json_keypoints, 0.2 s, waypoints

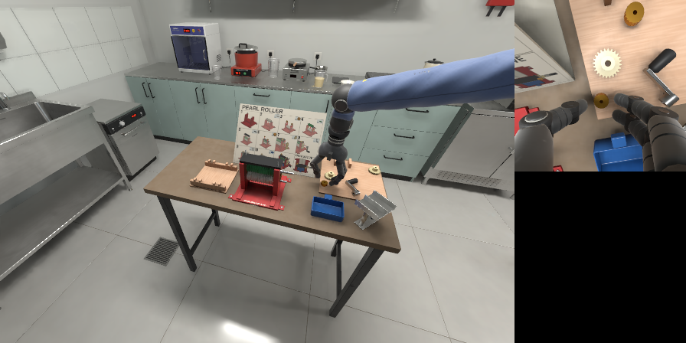R 837 -277 57, 0 1 -100, -51 -86 -1, 43, tips 0 -33 177, 15 32 178, -15 32 178. Base. Head 2 39. Camera 143 -3 649, 77 3 -63, 4 -100 0
{"arm": {"points": [836.5, -278.1, 177.4, 852.9, -250.4, 57.6, 821.1, -304.5, 57.2], "thumb": [0.0, -33.1, 176.5], "index": [15.2, 32.3, 178.1], "middle": [-15.2, 32.2, 178.2]}, "base": [0.0, 0.0, 0.000], "head": [0.036, 0.680]}

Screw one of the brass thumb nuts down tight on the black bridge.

{"arm": {"points": [837.4, -278.5, 164.4, 852.9, -252.7, 44.6, 823.4, -302.8, 44.2], "thumb": [0.0, -28.3, 175.5], "index": [15.2, 28.7, 177.5], "middle": [-15.2, 28.0, 177.7]}}
